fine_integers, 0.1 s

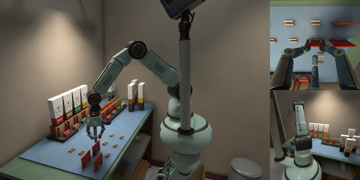R 412 307 115, 0 -1 -100, 50 86 0, 29, tips 0 -23 147, 20 11 147, -20 12 147. Base. Camera -99 1114 693, 31 -91 -29, -95 -32 1
41198,30715,11457,8166,30290,-73,2938,0,-2281,14674,1952,1124,14654,-1952,1166,14695,0,0,0

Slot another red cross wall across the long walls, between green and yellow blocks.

41127,30867,10557,8139,30346,1,2978,0,-2306,14622,1937,1114,14653,-1915,1130,14704,-1,-5,0
